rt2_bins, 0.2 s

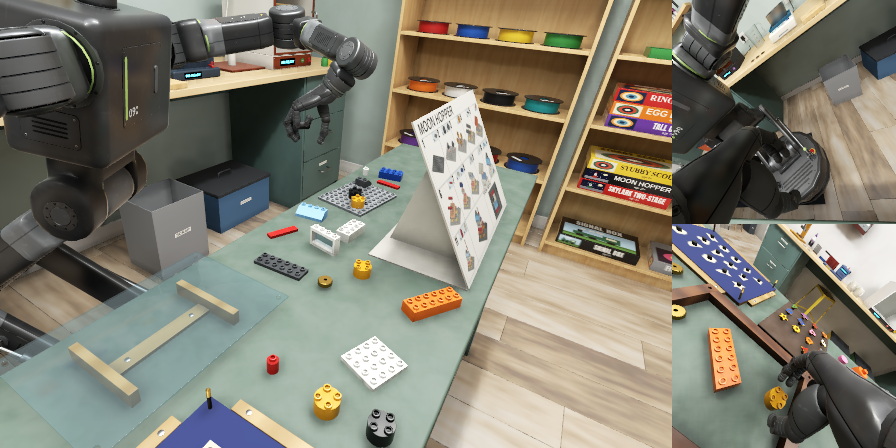R 29 -828 792, 0 0 -100, 92 -39 0, 46, tips 15 17 124, 24 77 125, 6 78 125, -10 41 66, -21 39 59. L 417 199 881, 0 0 -100, 99 -16 0, 46, tips 15 -16 124, 24 -77 125, 6 -77 125, -10 -40 66, -22 -40 59. Base. Camera 492 -760 1173, 1 87 -49, 100 3 8

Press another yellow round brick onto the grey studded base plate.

0 128 128 123 128 128 128 158 128 131 128 128 125 128 128 125 128 128 128 128 128 128 128 128 128 128 128 128 128 132 128 128 128 128 128 128 128 128 128 128 128 128 128 128 128 128 128 128
